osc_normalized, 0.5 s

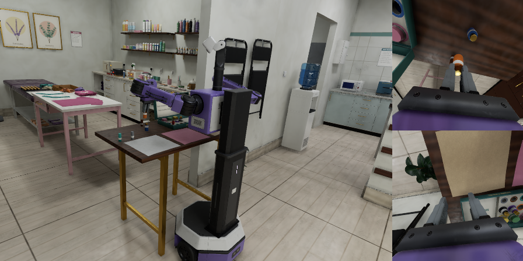R 330 -359 182, 0 0 -100, 0 100 0, 50. L 578 170 140, 26 3 -97, -9 100 1, 17. Base. Camera -879 1212 579, 63 -71 -31, -73 -68 7

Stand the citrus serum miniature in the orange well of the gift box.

[0.000, 0.000, 0.000, 0.000, 0.000, 0.000, -0.07, -0.201, -0.662, -0.018, -0.001, -0.015, -0.152, 0.73, 0.000, 0.000, 0.000]
